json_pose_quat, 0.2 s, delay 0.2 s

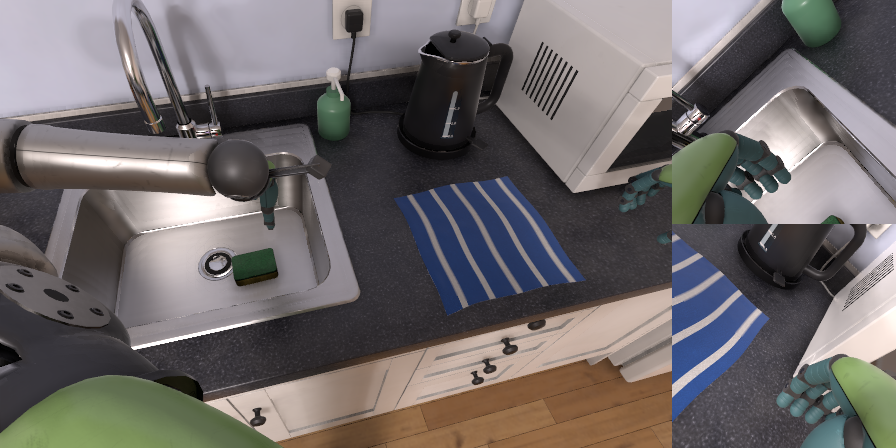R 705 -140 983, 0 0 -100, 56 83 0, 56, tips 15 11 124, 21 82 125, 4 83 125, -12 83 122, -27 85 109. L 398 401 932, -1 0 -100, -72 -69 0, 54, tips 15 -13 124, 21 -82 125, 4 -82 125, -12 -83 121, -28 -85 109. Camera 111 44 1445, 50 36 -78, 59 -81 0
{"right": {"position": [0.705, -0.140, 0.983], "rotation": [0.000, 0.292, 0.956, -0.001], "gripper": 0.056, "thumb": [0.015, 0.011, 0.124], "index": [0.021, 0.082, 0.125], "middle": [0.004, 0.083, 0.125], "ring": [-0.012, 0.083, 0.122], "little": [-0.027, 0.085, 0.109]}, "left": {"position": [0.398, 0.401, 0.932], "rotation": [0.001, 0.920, -0.391, -0.003], "gripper": 0.054, "thumb": [0.015, -0.013, 0.124], "index": [0.021, -0.082, 0.125], "middle": [0.004, -0.082, 0.125], "ring": [-0.012, -0.083, 0.121], "little": [-0.028, -0.085, 0.109]}}

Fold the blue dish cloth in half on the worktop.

{"right": {"position": [0.702, -0.131, 0.980], "index": [0.021, 0.083, 0.126]}, "left": {"position": [0.445, 0.309, 0.923], "rotation": [0.000, 0.921, -0.389, -0.003], "gripper": 0.057, "thumb": [0.015, -0.011, 0.124], "index": [0.021, -0.083, 0.126], "middle": [0.004, -0.083, 0.125]}}
